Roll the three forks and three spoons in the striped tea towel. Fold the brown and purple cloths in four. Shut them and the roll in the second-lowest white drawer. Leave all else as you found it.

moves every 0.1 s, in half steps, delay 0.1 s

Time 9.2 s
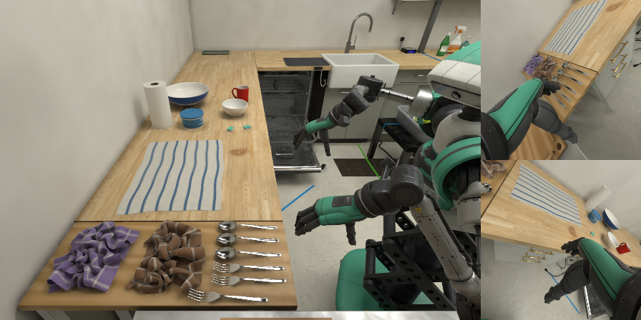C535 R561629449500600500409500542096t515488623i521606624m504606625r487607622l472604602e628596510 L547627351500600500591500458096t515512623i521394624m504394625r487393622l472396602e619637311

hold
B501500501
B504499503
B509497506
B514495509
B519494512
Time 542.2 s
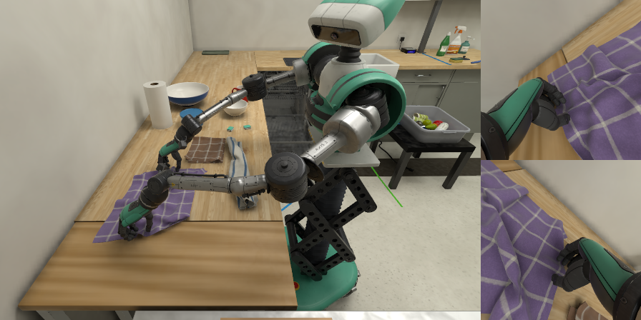C535 R424661464500600500400500501028t515525624i521569626m504566625r488566622l473572610e512596519 L418663386500600501599500511023t515474625i521437626m504435625r488432621l472432609e523599369

R500512500t500504500i500493500m500495500r500495500l500495500 Lt500494499i500507499m500505500r500504500l500505500
Rt500504500i500493499m500495500r500495500l500495500 Lt500494500i500506500m500505500r500504500l500505500
Rt500504500i500493499m500495500r500495500l500494500 Li500505500m500505500r500504500l500505500
Rt500504500i500494500m500495500r500495500l500494499 Lt500496500i500505500m500505500r500504500l500505500
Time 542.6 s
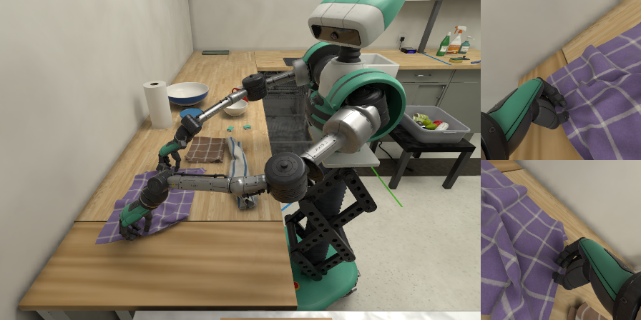C535 R424661464500600500400500501017t515530624i521562625m504560625r488560622l472567610e512596519 L418663386500600501599500511011t515469625i521445626m504441625r488437621l472439609e523599369

R501510501t500504500m500495500r500495500l500494499 Lt500494500i500507499m500505500r500504500l500505500
Rt500504500i500495500m500495500r500495500l500494500 Lt500493500i500506499m500505500r500505500l500505500
Rt500505500i500494500m500495500r500495500 Lt500498499m500505500r500505500l500505500
R500512500t500505500i500494500m500495500r500495500l500495500 Li500504499m500505500r500505500l500505500
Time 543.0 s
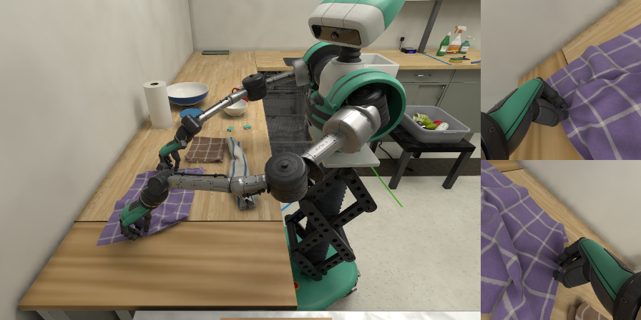C535 R424661464500600500400500501008t515533625i521557626m504555626r488554622l472559609e512596519 L418662386501600501599499511004t514467626i521450626m504446625r488443621l472445609e523599369

Rt500507500i500499500m500494500r500495500l500494500 L500512497t501499499m500505500r500505500l500505500
Rt500503499i500500499m500493499r500495500l500494500 Lt501497500i500501500m500503500r500505500
Rt500509497i500494498m500497498l501493500 Lt501489498i499504499m500501499r500507500
Rt501517494i500489497m501496497 Lt502481495i499508497m500503498
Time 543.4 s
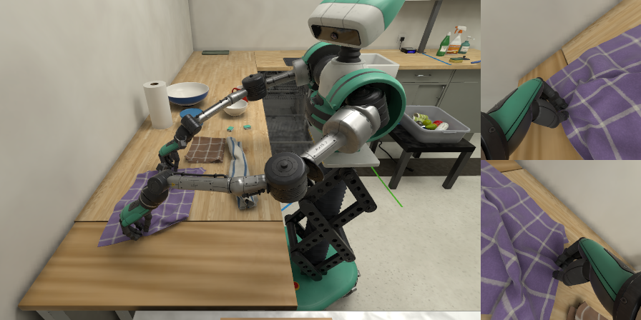C535 R424661464500600500400500501006t515532626i521556626m504551626r488548622l472552609e512596519 L418663386500600501599499511002t514468625i521451625m504451626r488449622l472450609e523599369

Rt502524492i499485496m501494497 Lt503476491i498512495m500505497
R500510500t502525491i499486495m501493497
R500510500 L499512499t503477491i499512495
hold
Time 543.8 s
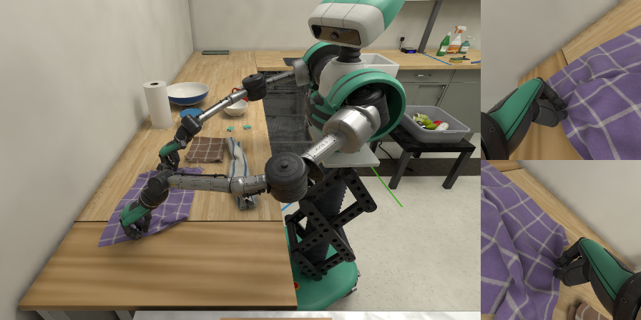C535 R424661464501600500400501501000t516536625i521550625m504552626r488547622l473548609e512596519 L418663386500600501599499511000t513466625i518452625m503450625r488453622l472451609e523599369

R500512500 Lt504477492
hold
L500512500
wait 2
R500510500 Lm501506497
hold
R500512500
hold
L500510500
hold
L500512500
Lt503476491
hold
R500510500
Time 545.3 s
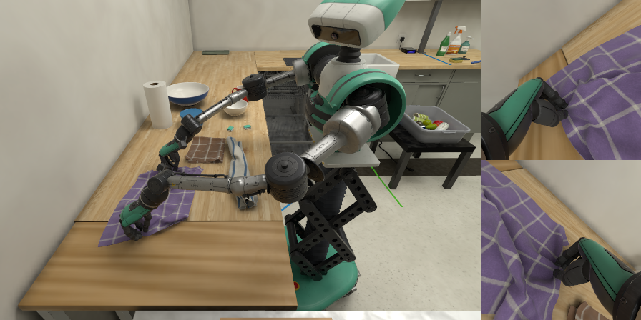C535 R424661464501600500400501501000t516536625i522550625m504552626r488547622l473548609e512596519 L418663386500600500599500511000t514465625i522452625m504450625r488453622l472451609e523599369

hold
R500512500
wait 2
R499504501 L500502500499502499500
R499494501500500500500 L500492497
R496480502 L498478496500504503500
R496466502500502503500 L500464494
R497466500 L501462496500504503500
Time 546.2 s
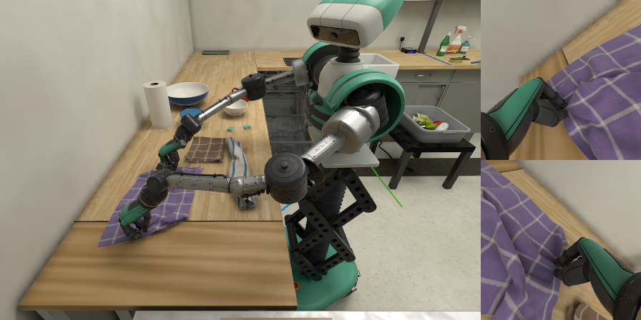C535 R424660465501600500400501501000t515537624i522550626m504552626r488547622l473548609e512595520 L418661385501600500600499509000t514465625i522452625m504450625r488453622l472451609e524598367

R500474500500500503500 L503472497499504501500
R500488500499500501500 L501486499
R499496501
hold
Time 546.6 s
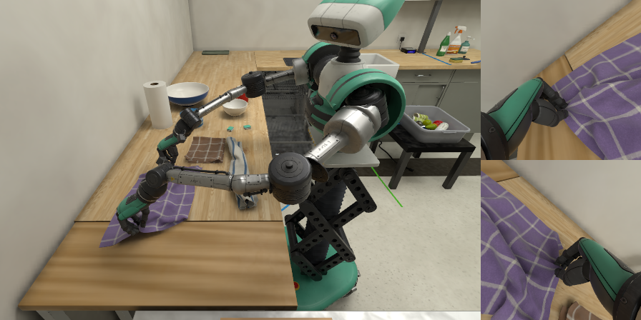C535 R423654465499600500400499502000t513539624i522552626m504551626r488547622l473548609e511593521 L418655384499600499600501507000t514465625i522452625m504450625r488453622l472451609e525596365

hold
hold
hold
hold
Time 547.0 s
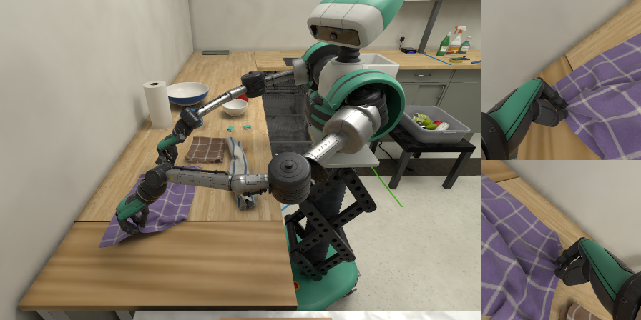C535 R423654465499600500400499502000t513539624i522552626m504551626r488547622l473548609e511593522 L418655384499600499600501507000t514465625i522452625m504450625r488453622l472451609e525596365

R500492500 L500492497500502503500
R497482500500500503500 L500482492
R494468500500500506500 L499470486502502504500
R492460500500500506500 L499462486500504506500
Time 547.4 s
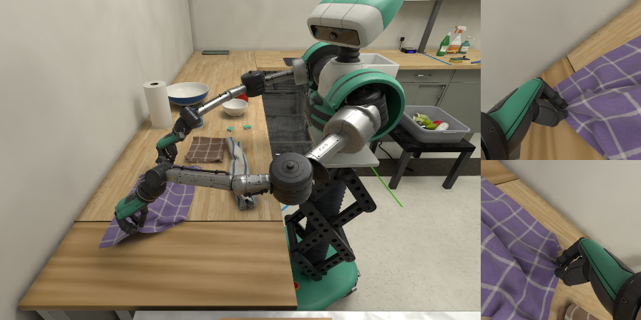C535 R423652465497600500400497502000t513539624i522552626m504551626r488547622l473548609e511593522 L418653383498600499600502506000t514465625i522452625m504450625r488453622l472451609e525596364

R492458500500498506500 L499456483500504508500
R493458502500498506500 L499456486500504508500
R493456502502500507500 L499458486500504506500
R492456500502500507500e496478504 L498456490500506506500
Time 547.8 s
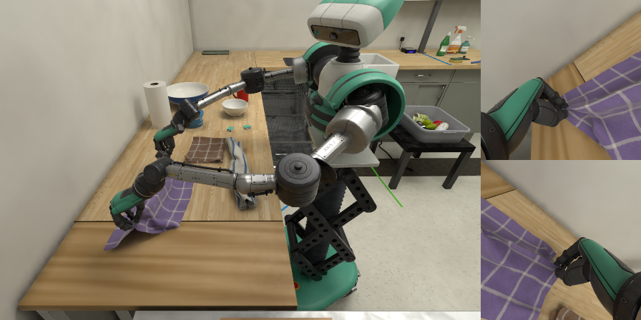C535 R421643465493600500400493501000t513539624i522552626m504551626r488547622l473548609e510590524 L417644380492600500600508503000t514465625i522452625m504450625r488453622l472451609e528594361

R492458500500500506500e496476504 L498456490500504506500
R490456502499500507500 L498456490499504507500
R490458502499500507500 L498458493499504507500
R490456502499500507500 L498454493500504508500
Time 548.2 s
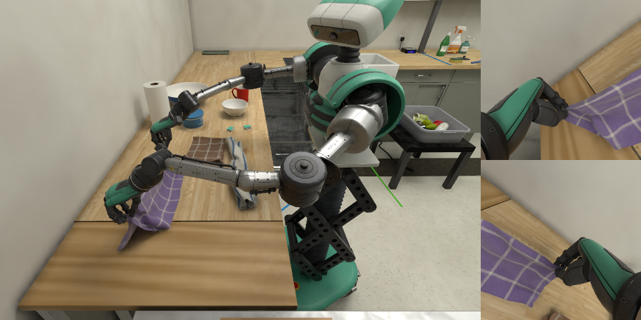C535 R419634465488599500401488501000t513539624i522552626m504551626r488547622l473548609e510586525 L417635378488599500599512500000t514465625i522452625m504450625r488453622l472451609e529591358

R492456500500500506500 L498454496502502507500
R493456502500500506500 L498456496500502506500e505484491
R494454500500500506500 L500456497e504480493
R496456502500500506500 L499456499500500506500
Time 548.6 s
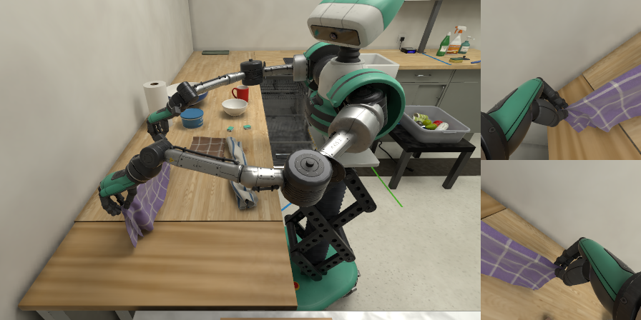C535 R417625465484599500401484501000t513539624i522552626m504551626r488547622l473548609e509582526 L416626377483599500599517498000t514465625i522452625m504450625r488453622l472451609e531588356

R497454500500500506500 L500454500
R497456500 L501456499502500504500
R497464500500500503500 L501462499500500503500
R499474499500500503500 L500474500500500503500
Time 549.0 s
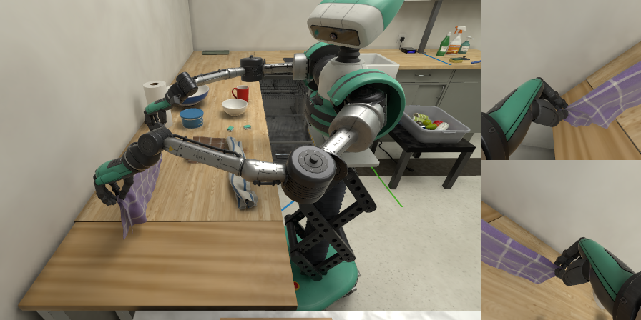C535 R416616465480598500402480501000t513539624i522552626m504551626r488547622l473548609e509579527 L416617377480598501598520499000t514465625i522452625m504450625r488453622l472451609e531585355

R500486500 L500486500
hold
hold
hold
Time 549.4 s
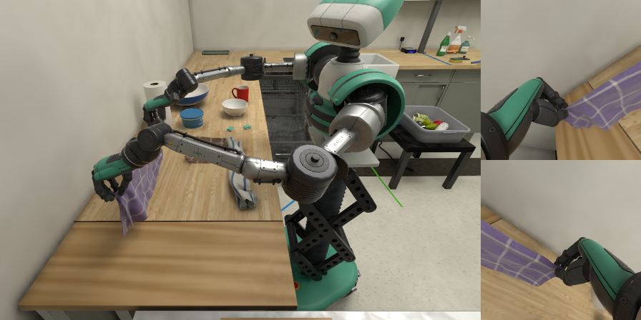C535 R416613465479598500402479501000t513539624i522552626m504551626r488547622l473548609e509578527 L416614377479598501598521499000t514465625i522452625m504450625r488453622l472451609e531585355

hold
hold
hold
hold
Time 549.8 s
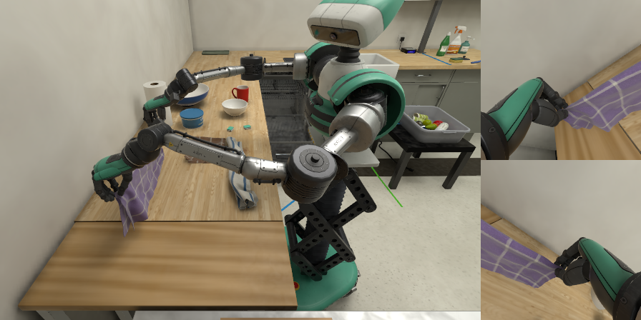C535 R416613465479598500402479501000t513539624i523552626m504552626r488547622l473548609e509578527 L416614377479598501598521499000t514465625i522452625m504450625r488453622l472451609e531585355

hold
hold
hold
hold
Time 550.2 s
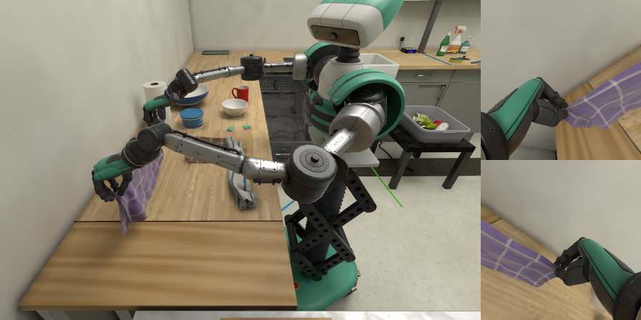C535 R416613465479598500402479501000t513539624i523552626m504552626r488547622l473548609e509578527 L416614377479598501598521499000t514465625i522452625m504450625r488453622l472451609e531585355

hold
hold
hold
hold
hold
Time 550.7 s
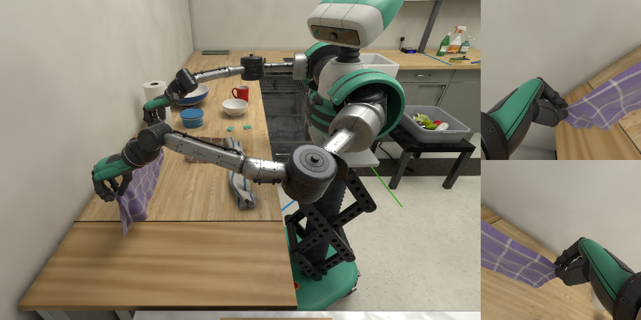C535 R416613465479598500402479501000t513539624i523552626m504552626r488547622l473548609e509578527 L416614377479598501598521499000t514465625i522452625m504450625r488453622l472451609e531585355

hold
hold
hold
hold
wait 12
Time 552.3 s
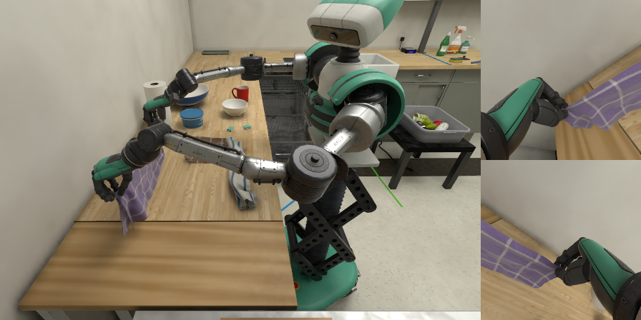C535 R416613465479598500402479501000t513539624i523552626m504552626r488547622l473548609e509578527 L416614377479598501598521499000t514465625i522452625m504450625r488453622l472451609e531585355

hold
hold
hold
hold
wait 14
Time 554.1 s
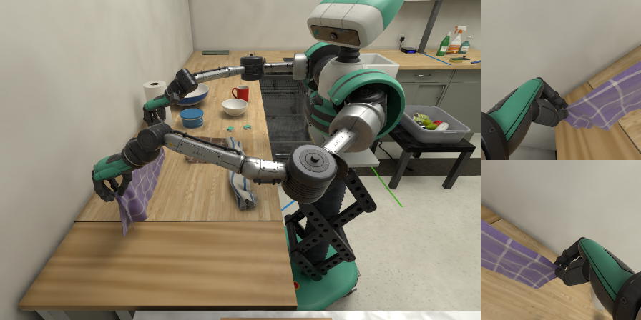C535 R416613465479598500402479501000t513539624i523552626m504552626r488547622l473548609e509578527 L416614377479598501598521499000t514465625i522452625m504450625r488453622l472451609e531585355

hold
hold
hold
hold
hold
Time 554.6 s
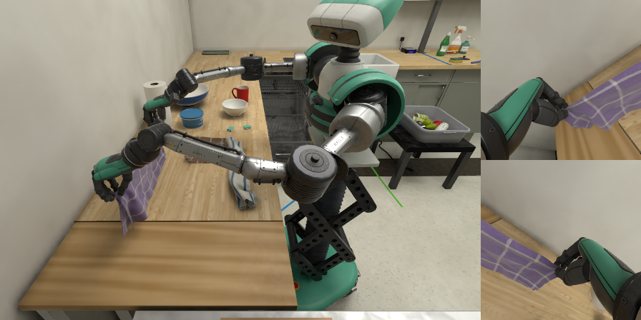C535 R416613465479598500402479501000t513539624i523552626m504552626r488547622l473548609e509578527 L416614377479598501598521499000t514465625i522452625m504450625r488453622l472451609e531585355

hold
hold
hold
hold
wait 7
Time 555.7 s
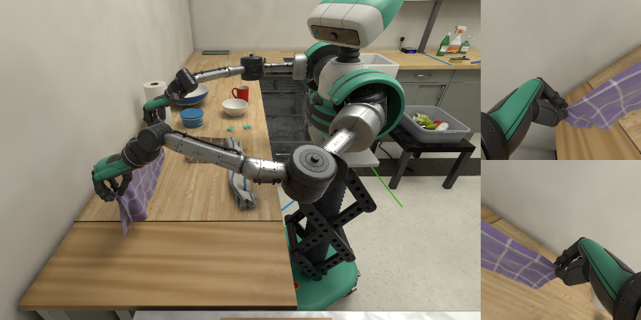C535 R416613465479598500402479501000t513539624i523552626m504552626r488547622l473548609e509578527 L416614377479598501598521499000t514465625i522452625m504450625r488453622l472451609e531585355

hold
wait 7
R504504501 L506504500499500501500
R510512501500500503500e502500513 L510512498
R517522502 L517522496500500503500
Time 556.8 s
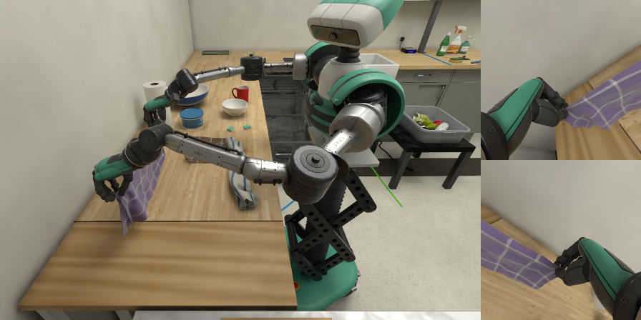C535 R416614465479598500402479501000t513539624i523552626m504552626r488547622l473548609e509578527 L416615377479598500598521499000t514465625i522452625m504450625r488453622l472451609e532585355

R523524502500500506500 L521526498500500506500
R524528503 L525528496
R526526502500500506500 L525526496499500504500
R526528502 L525526499499500504500
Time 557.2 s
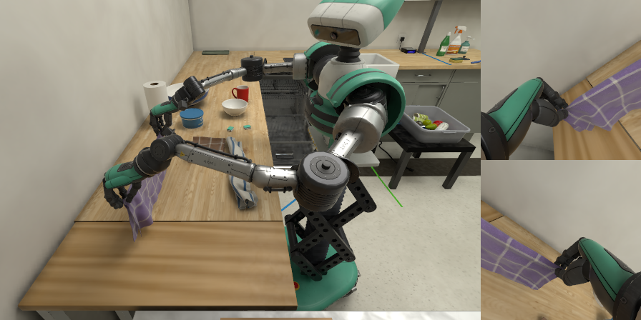C535 R421619465476597500403476501000t513539624i523552626m504552626r488547622l473548609e510580531 L421620376476597500597524499000t514465625i522452625m504450625r488453622l472451609e536587351

R528526502502500504500 L527526500500500506500
R528522502500500506500 L528524499
R530522500 L530522497500500506500
R531522502499502504500 L530522500
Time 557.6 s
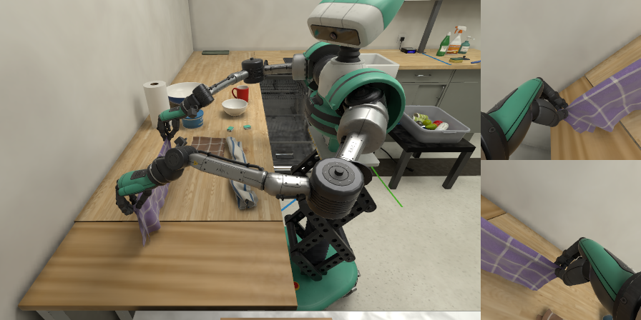C535 R426624465472596500404472501000t513539624i523552626m504552626r488547622l473548609e511583536 L426626376472596500596528499000t514465625i522452625m504450625r488453622l472451609e543588347

R533522500500500506500 L531522499499500504500
R531522502500500506500e505504518 L531520499500502506500
R530522500e505504515 L533520500
R530522500500500503500 L530522500500500503500
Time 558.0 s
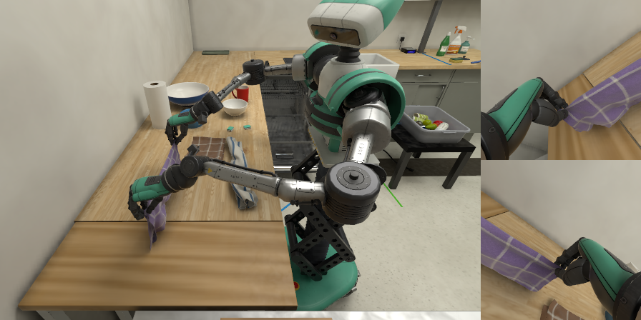C535 R432629465468595500405468502000t513539624i523552626m504552626r488547622l473548609e512586540 L432630376468595500595532498000t514465625i522452625m504450625r488453622l472451609e549588344

R531524499502500504500 L528522499499500504500
R530522500502500504500 L528524499500500506500
R528524502500500503500 L530524500
R528524502499500504500 L530524500500500503500
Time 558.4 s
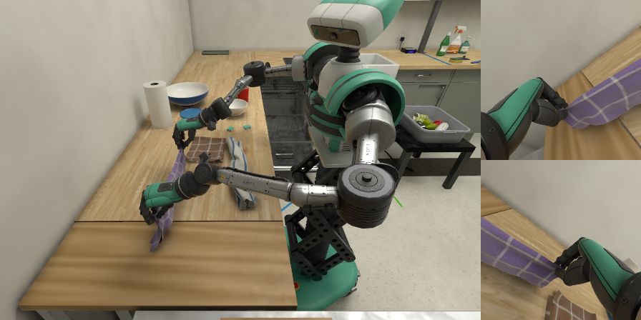C535 R439634465466594501406466502000t513539624i523552626m504552626r488547622l473548609e514588542 L438635376465594500594535498000t514465625i522452625m504450625r488453622l472451609e555587341

R530524500 L528524499500500503500
R530524500500500503500 L527526500502500504500
R527524500502500504500 L527526500502500504500
R527526500502500504500 L528526499499500504500
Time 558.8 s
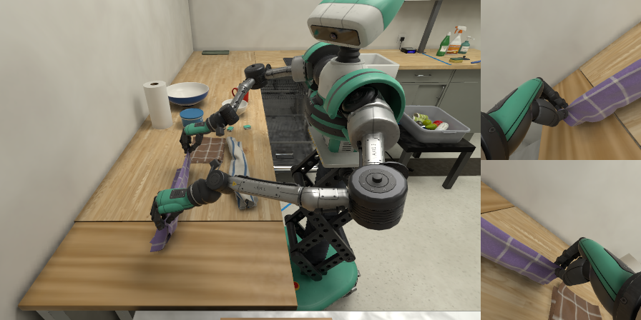C535 R444639465463593501407463502000t513539624i523552626m504552626r488547622l473548609e515592544 L444641376463593501593537499000t514465625i522452625m504450625r488453622l472451609e560586339

R528524502500500503500e506510505 L528524499499500504500
R528524502499500504500e505506507 L528524499
R530524500e504512504 L527524500500500503500
R530526500500500503500e506518503 L528526499500500503500
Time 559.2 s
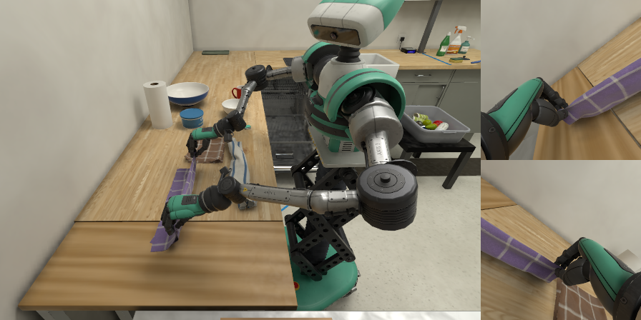C535 R450644465460592501408460502000t513539624i523552626m504552626r488547622l473548609e516594545 L450646376461592500592539498000t514465625i522452625m504450625r488453622l472451609e564585338

R527524500502500504500e506516503 L527524500499500504500
R527524500e507514501 L528524499499500504500
R528526502500500503500e507516501 L528524499502500504500
R528524502499500504500e506514503 L528524499502500504500
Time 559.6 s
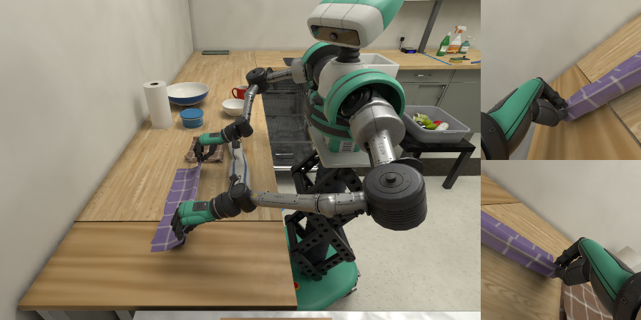C535 R456650465458591501409458501000t513539624i523552626m504552626r488547622l473548609e518598546 L456651376458591500591542498000t514465625i522452625m504450625r488453622l472451609e567584337

R530524500499500504500 L528524499500500503500
R530520500500500503500 L530522500
R531520502 L530520500500500503500
R533520500500500503500 L531520499
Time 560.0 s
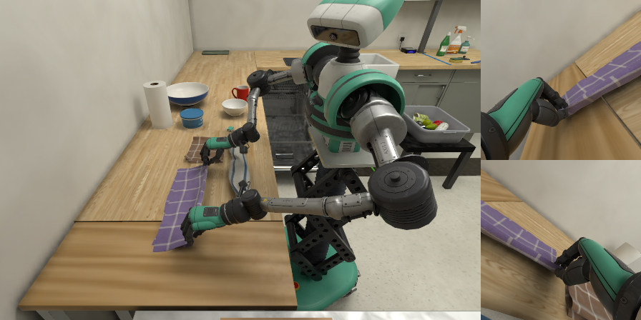C535 R462654465456590501410456501000t513539624i523552626m504552626r488547622l473548609e519601546 L462656376456590501590544499000t514465625i522452625m504450625r488453622l472451609e569583337

R531518502 L531518499
R525514499 L527514500499500501500
R518510501 L520510499
R510506501
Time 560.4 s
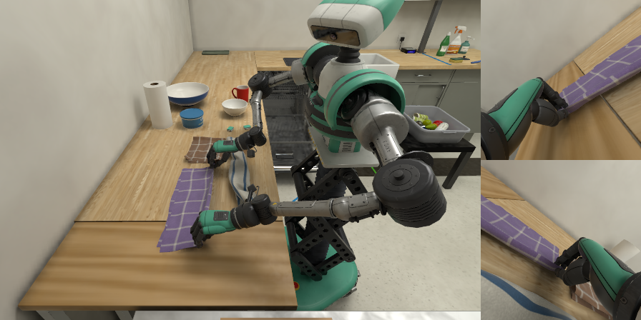C535 R468658465455589501411455501000t513539624i523552626m504552626r488547622l473548609e520604547 L468659376455589500589545498000t514465625i522452625m504450625r488453622l472451609e571581336

L503502500
hold
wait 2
R503498500i497488495l500501500 L503498500t503478492
R506496500500500497500t503512496i498494497m500498497r499505500l499505501 L507498501501500499500t502484495i498505498m500500499r499495501l499496501
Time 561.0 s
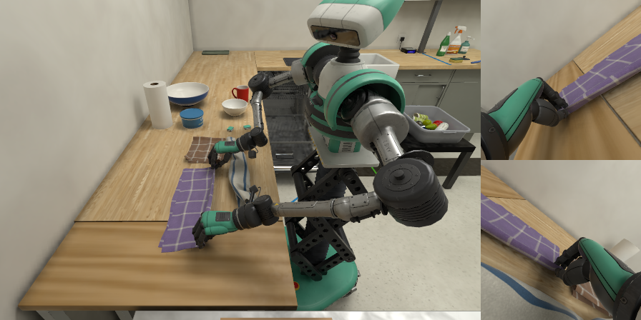C535 R469659465455589501411455502000t513539624i522552626m504552626r488547622l473548609e521604547 L468660375455589500589545499000t514465625i522452625m504450625r488453622l472451609e572581336

R510494498500500494500t502498500i499508501m500508499r499510500l498511501 L511498500t501498498i499490501m500491500r499487501l499489501
R511494500501500493500t502489501i500510499m500513499r499521502l499517500 L514496499500500497500t501507500i500484502m500488500r499483500l500483500
R514494499501500493500t501487501i500513499m500513500r500515501l500514500e497490500 L516494501501500496500t501510500i500484500m500486500r501488500l501485500
R514492499501500493500t500489501i500510499m500509500r501510499l501507499 L516494504t500510501i500487499r501491499l501492499
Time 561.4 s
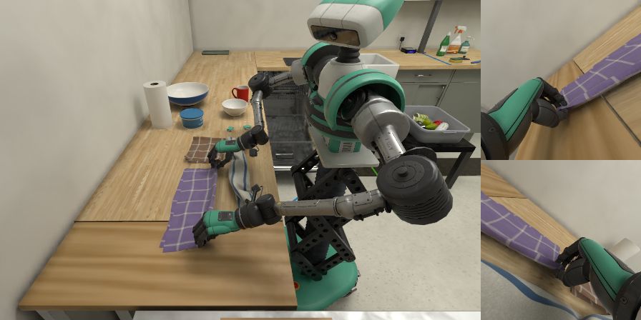C535 R471658465458591501409458501011t515534624i521559626m504561625r487562623l471562610e521604547 L471659375456590500590544499011t515466624i521441627m504441625r487440622l471438610e573579336

R513494498500500494500t500495500i500505500m500503500l501505499 L513496504500502497500t500504500i500495499l501496499
R510498498500500494500t500499500 L510500501500502497500i500499499
Li500501500r500499500
R500498500
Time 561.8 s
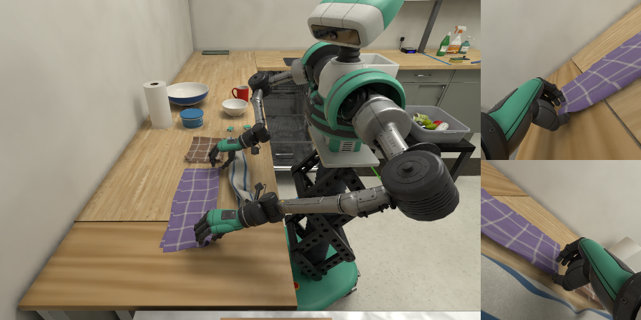C535 R473657465462593501407462501025t515527624i521567625m504567625r488567621l472569609e520603547 L473659376458591501591542498025t515473624i521433625m504434625r488433621l473432609e574577336

hold
hold
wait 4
R500484500500494497500t500495500i500505500m500505500r500505500l500505500 L500484500500504494500t500506500i500494500m500494500r500494500l500494500
R497468500500488492500t500489500i500511500m500511500r500511500l500510500e502490510 L500468500498510490500t500512500i500489500m500488500r500488500l500490500e514480499
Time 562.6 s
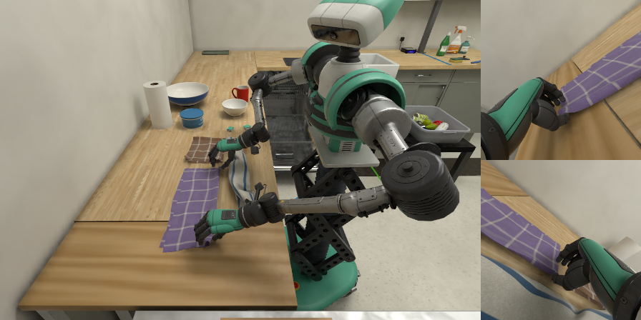C535 R473657465462593501407462501025t515527624i521567625m504567625r488567621l472569609e520603547 L473659376458591501591542498025t515473624i521433625m504433625r488433621l473431609e574577336

R494452500501482487500t500488500i500512500m500512500r500512500e497462527 L497454500497516486500t500512500i500488500m500488500r500488500l500490500
R496446502501478484500l500507500e496450531 L494446500498520482500i500493500l500493500
R496450499501476487500l500504500e500452530 L496454502498524482500l500496500
R497470497501476487500 L496470502498526485500
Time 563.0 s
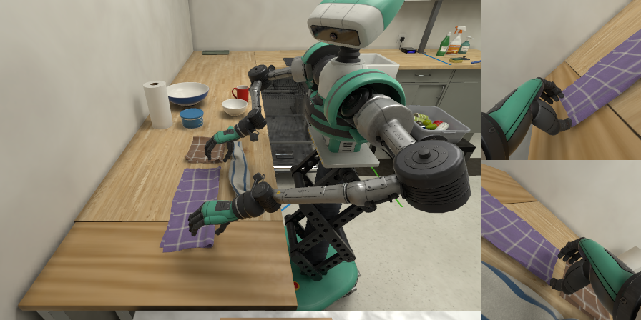C535 R472647464471596497405471488049t515515625i521579625m504579625r488579621l472580609e520596552 L473649376469595504594531486049t515485624i521421626m504421625r488421621l472420609e577571336

R496482496502474489500 L493480502497526486500
R496492496504470493500 L490488505495528490500e478482504
R495494493506468497500 L486494506495530493500e472484504
R497498492506468497500 L483496506496530496500
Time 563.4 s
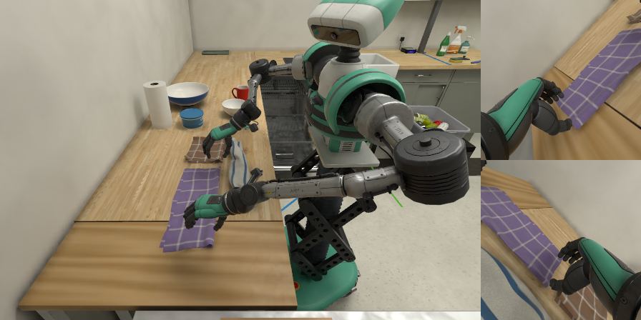C535 R472644463478597494408477469050t515515624i521579625m504579625r488580621l472581609e521590557 L472646376478597506592523468050t515486624i521421626m504420625r488420621l472419609e575567336

R495498487506468497500 L481492509496530496500
R497500486506468497500 L479494511496530496500
R496498483506466497500 L479496511497532494500
R498498479507466495500 L476496511497532494500
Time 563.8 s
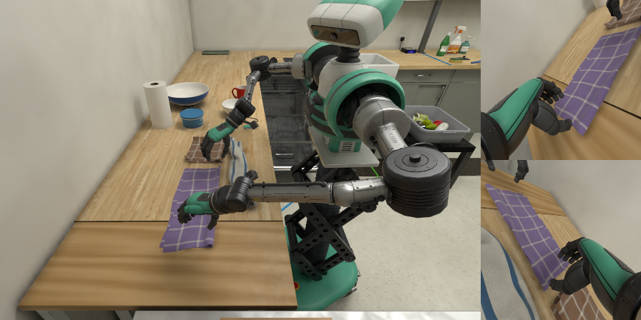C535 R471643460481598494417481447050t515515624i521579625m504579625r488580621l472581609e521587558 L467645378483598507583519448050t515486624i521421626m504420625r488420621l472419609e571575336

R496498478506466497500e490474491 L474496514496532496500
R498500476504466496500e488472486 L471498517496532496500
R496498475504466496500 L470498518494532495500
R495498473506466497500 L470498521494532495500
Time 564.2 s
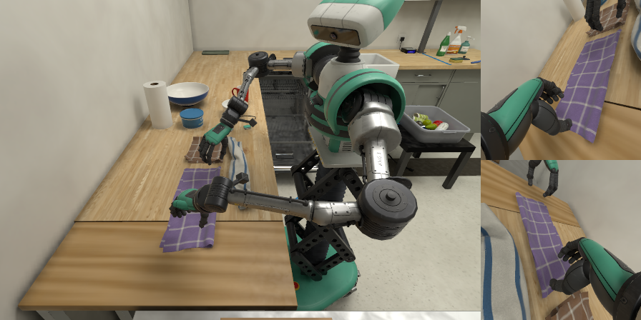C535 R471643455486599494433486427050t515515624i521579625m504579625r488580621l472581609e519582556 L462644381488599508570514430050t515486624i521421626m504420625r488420621l472419609e566595340

R495498471506466497500 L470498521494530495500
R496500469507466495500 L470498524496530496500
R496498466507466495500 L471498525496530496500
R497498465506466497500 L473498527494532495500
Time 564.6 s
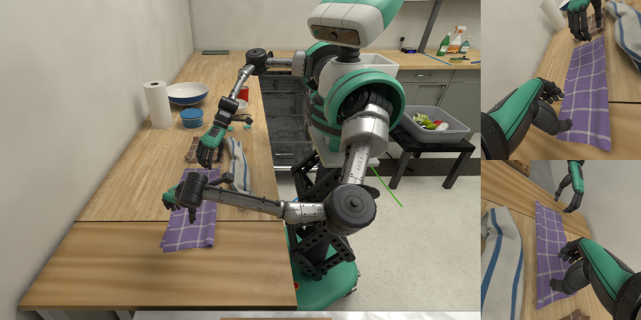C535 R470643449490599496452491412050t515515624i521579625m504579625r488580621l472581609e515577550 L456644386493600507552509415050t515486624i521421626m504420625r488420621l472419609e553604348

R496498463506466497500 L471498528494532495500
R496500461506466497500 L473500532496530496500
R495502458504466498500 L477504536496528496500
R496510448503470500500e486518441 L479512549494528497500
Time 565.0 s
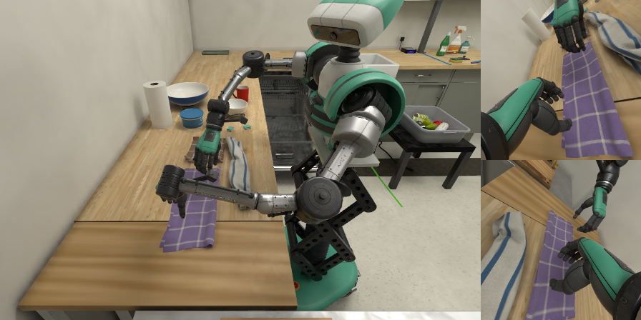C535 R469643441493600498475496403050t515515624i521579625m504579625r488580621l472581609e512578541 L450644392498600504532505405050t515486624i521421626m504420625r488420621l472419609e539606357

R496518436501474501500 L479524565496526499500
R495528425503474503500 L479540582497524500500
R495534422503474503500 L481548589497524500500
R497532432503480503500 L483540577497520500500
